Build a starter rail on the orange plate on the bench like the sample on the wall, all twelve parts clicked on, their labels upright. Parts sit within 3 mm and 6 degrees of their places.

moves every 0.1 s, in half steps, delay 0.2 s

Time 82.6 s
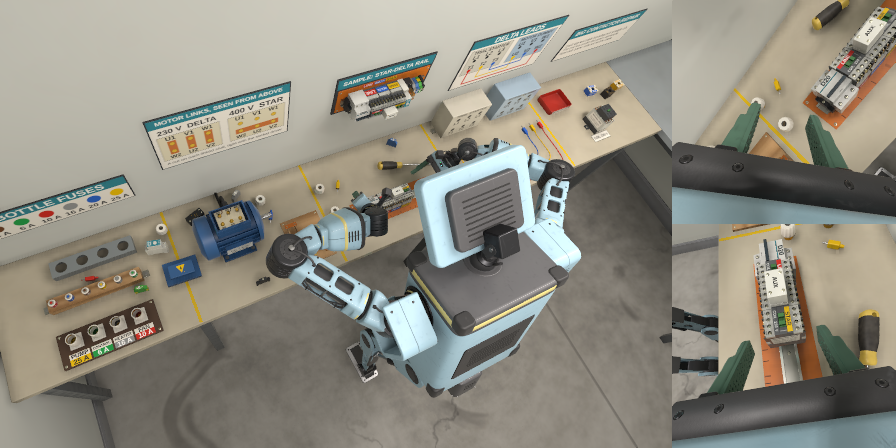C566 R622856452437573473452491587075e727802437 L563835422494572569571551452055e501779348

R471456498568472493500
R471456498569472491500
R474460498568472489500
R476460499566472485500
R476456499566472482500
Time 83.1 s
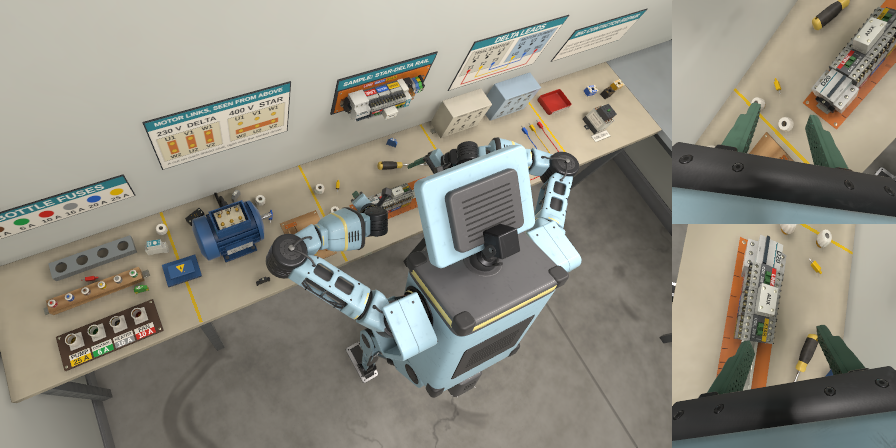C566 R615844451442581506433448552075e725793439 L563835422494572569571551452055e501779348

R476456499566472479500e452462517
R474454498561474475500
R474452498555478476500
R475458496542484481500
R481466496528488486500
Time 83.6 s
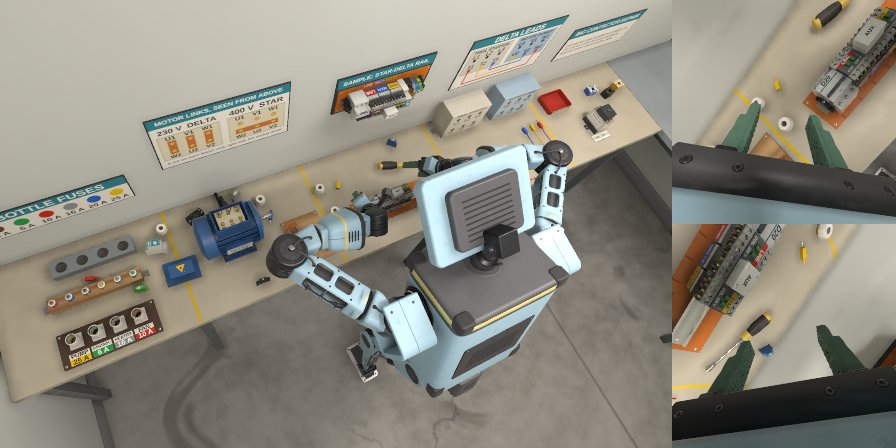C566 R608831451449576541416446497075e713784443 L563835422494573569571551452055e501779348

R491482498513494492500
R497494500504500498500
R500500500
R500500500500500500500
hold
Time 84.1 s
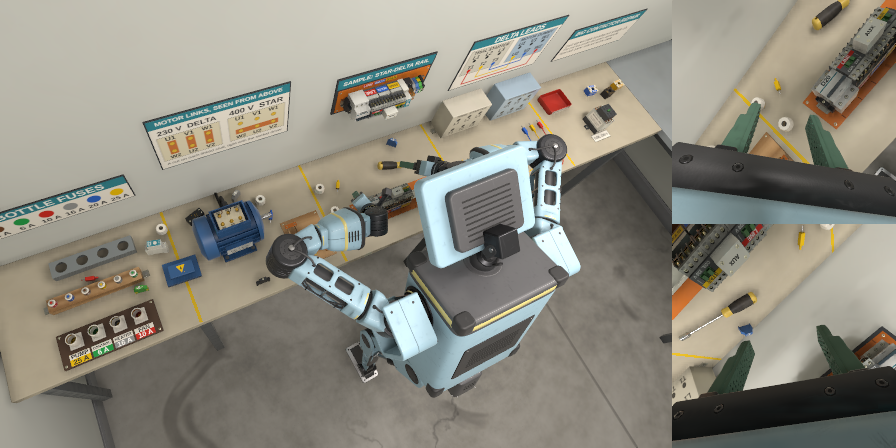C566 R605825450452571552413455482075e705778445 L563835422494572569571551452055e501779348

hold
B500501500
B500504500
B501507500
B502509500
B502511500
B502514500
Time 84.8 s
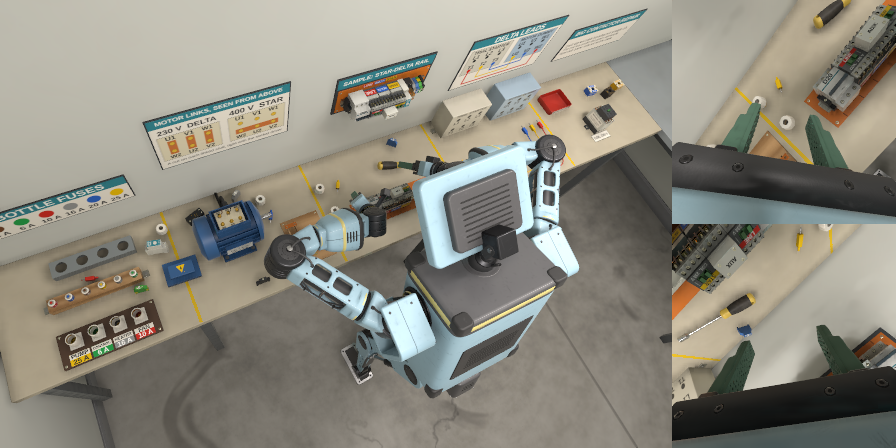C566 R603825449452571552413455481075e704778444 L561835421494572569571552452055e499779347

B502517500
B502519500
B503521500
B503523500
B503525500
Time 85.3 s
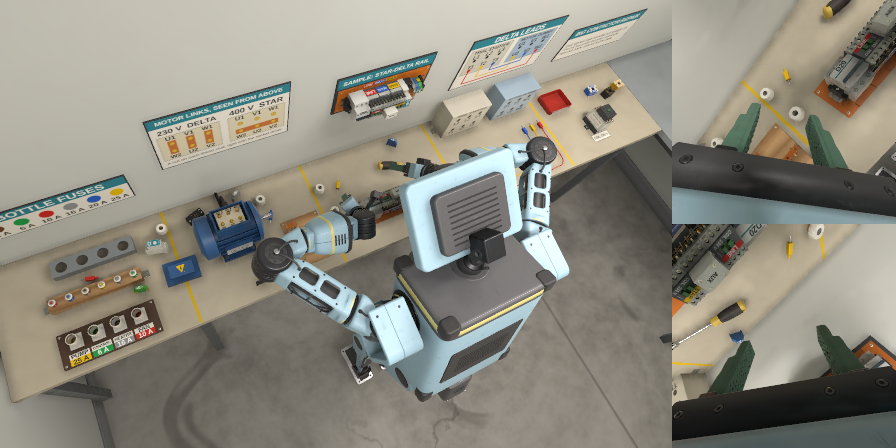C566 R594825447452571552413455481075e696778442 L553835419494572569571551452055e491779345

B504527500
B504529500
B504531500
B505533500
B505534500
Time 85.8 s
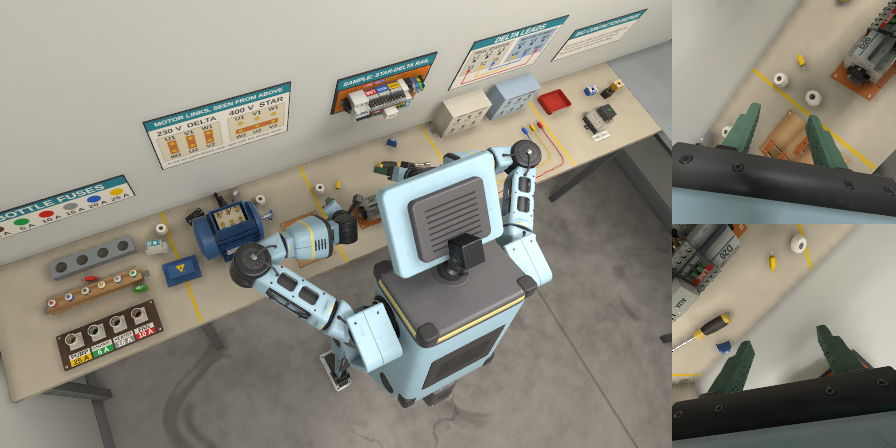C566 R580825442452571551413455481075e682778437 L538835414494573569571551452055e477779340

B505535500
B505536500
B505537500
B505538500
B505538500
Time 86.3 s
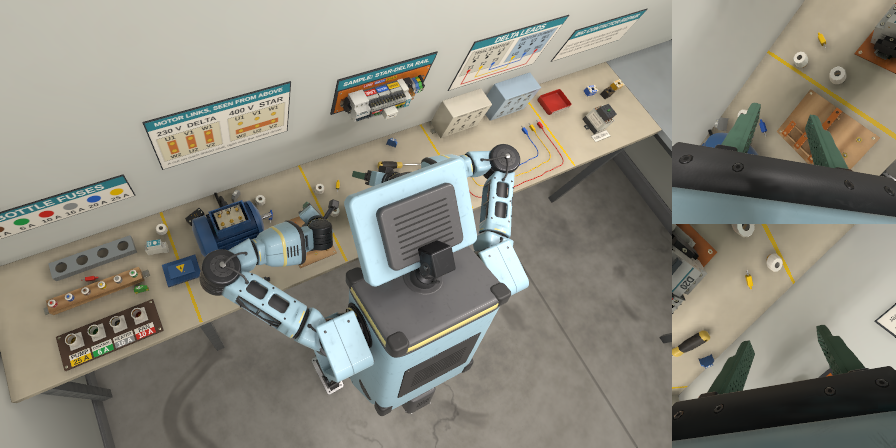C566 R561825436452571552413455481075e663778432 L520835408494573569571551452055e459779335

B505539500
B505539500
B505539500
B506539500
B506539500
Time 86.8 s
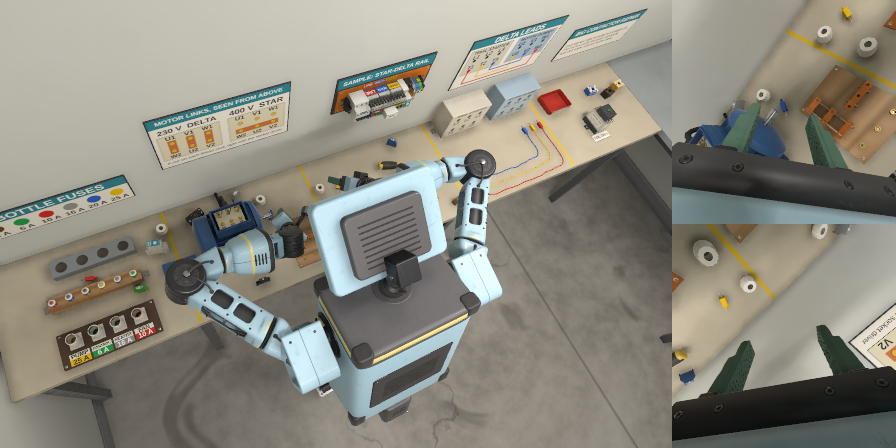C566 R540825430452571552413455481075e643778425 L499835402494572569571551452055e438779328

B505539500
B505538500
B505537500
B505536500
B505535500
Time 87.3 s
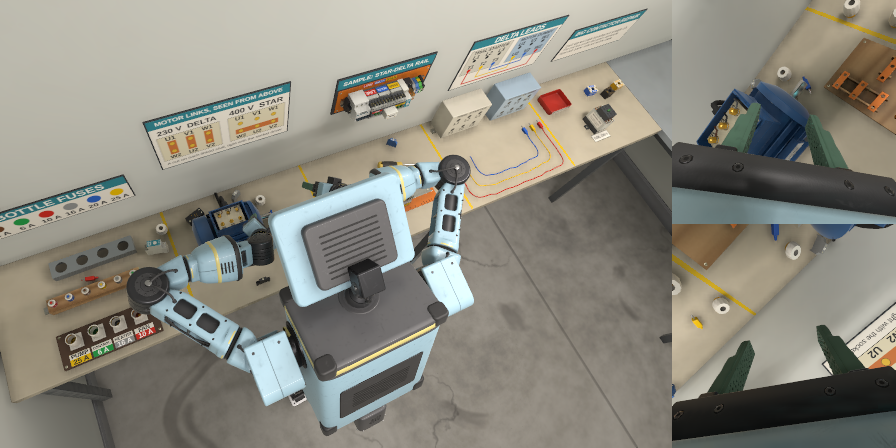C566 R520825423452571552413455481075e622778419 L478835395494572569571551452055e417779322

B505534500
B504532500
B504530500
B504529500
B504527500
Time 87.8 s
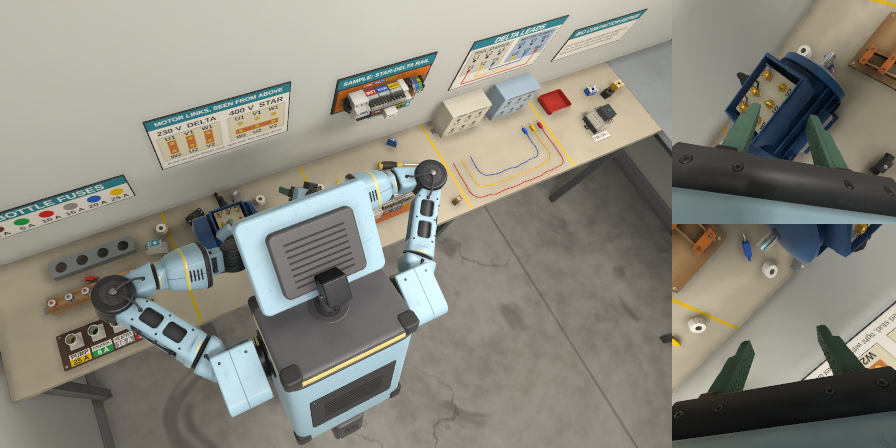C566 R501825418452571552413455481075e603778413 L460835390494572569571551452055e399779316

B503525500
B503523500
B503521500
B503519500
B502516500
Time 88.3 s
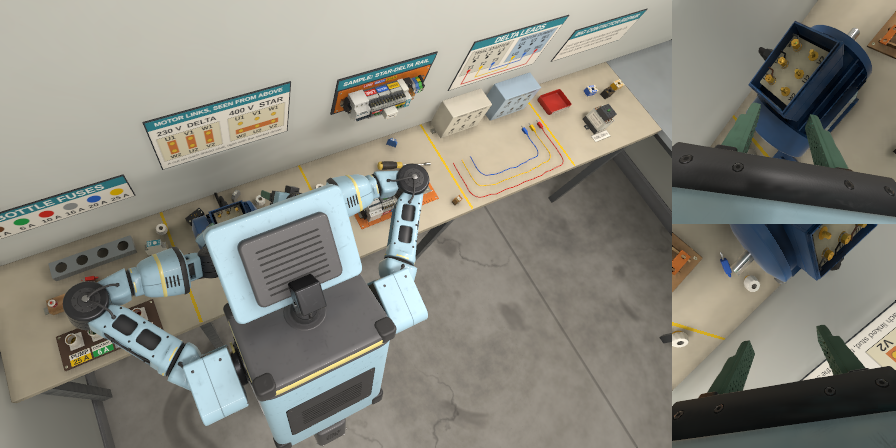C566 R488825413452571552413455481075e589778409 L446835385494572569571551452055e385779311

B502514500
B502512500
B501509500
B500506500
hold
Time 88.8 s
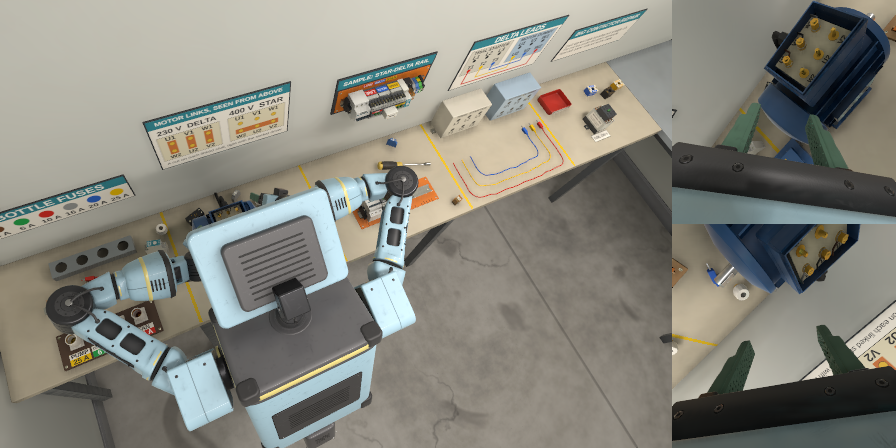C566 R480825411452571552413455481075e581778406 L438835383494572569571551452055e376779309

B500501500
hold
B501502500
B501503500
B501504500
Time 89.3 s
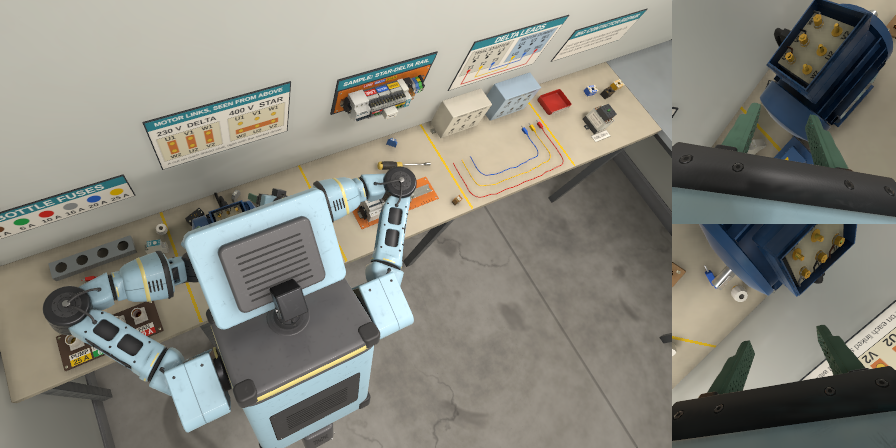C566 R479825411452571552413455481075e579778405 L438835382494572569571551452055e375779308

B500504500
B500505500
B501506500
B501507500
B501507500
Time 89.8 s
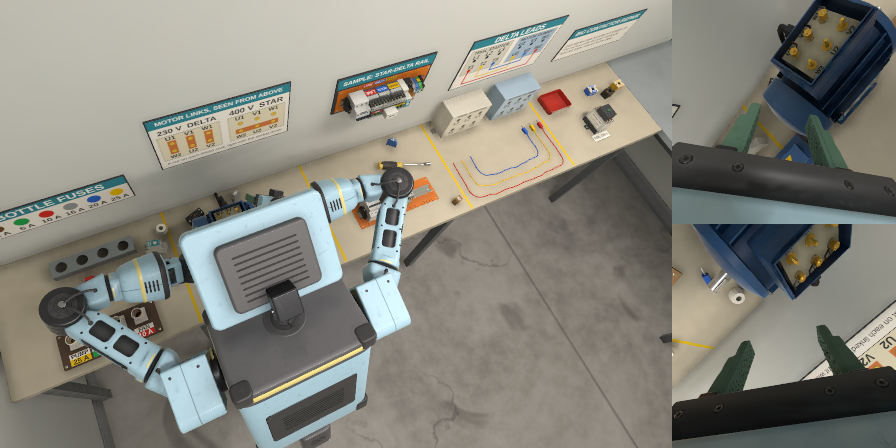C566 R477825410452571552413455481075e577778405 L435835382494572569571552452055e373779308

B501508500
B501508500
B501509500
B502509500
B502510500
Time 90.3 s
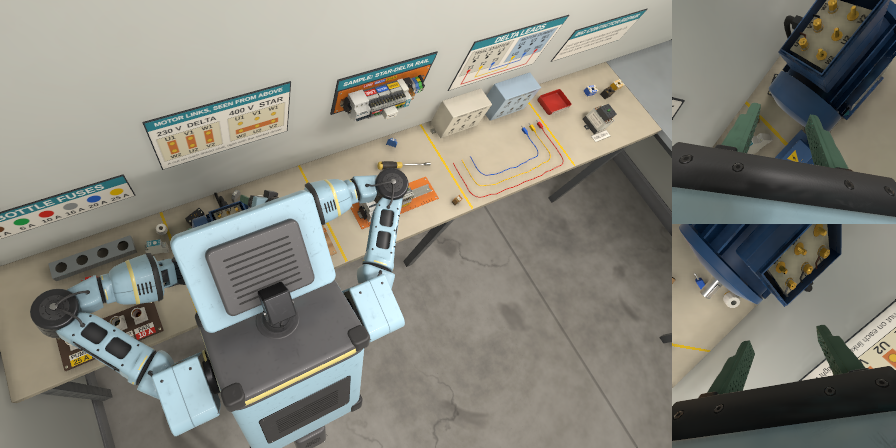C566 R473825409452571552413455481075e573778403 L431835380494572569571551452055e369779306

B501510500
B501510500
B501510500
B501511500
B502511500
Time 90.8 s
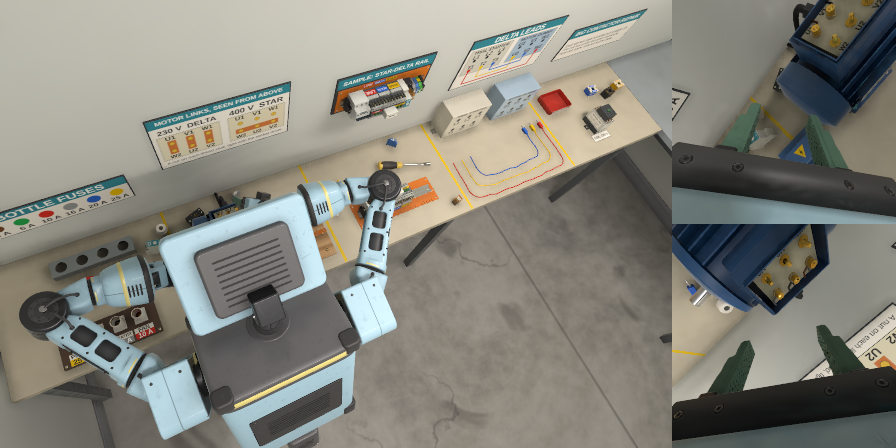C566 R467825407452571552413455481075e568778402 L426835379494572569571551452055e364779305

B502510500
B501510500
B501510500
B501510500
B501509500
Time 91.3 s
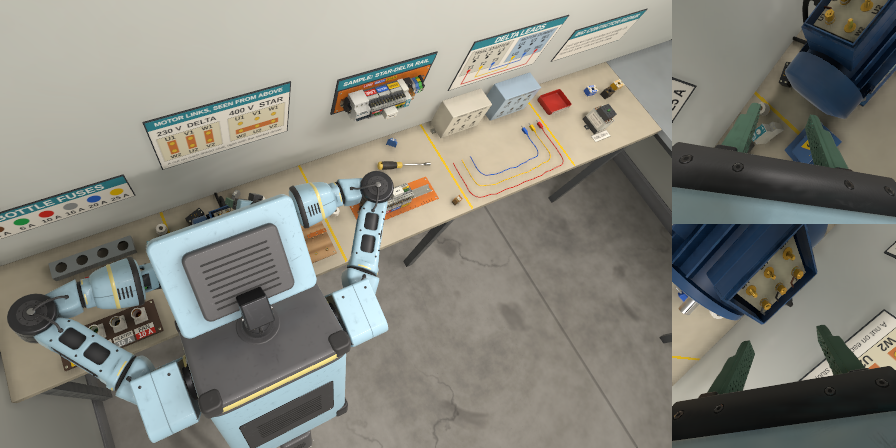C566 R462825405452571551413455481075e562778400 L420835377494573569571551452055e358779303

B502508500
B502508500
B501508500
B500507500
B501506500
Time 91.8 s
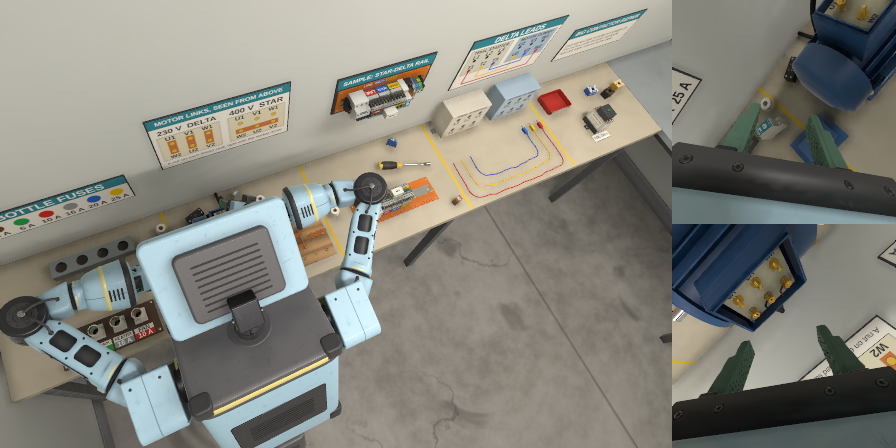C566 R457825404452571551413455481075e558778399 L415835376494573569571551452055e353779302

B501505500
B501504500
B500503500
B500503500
hold
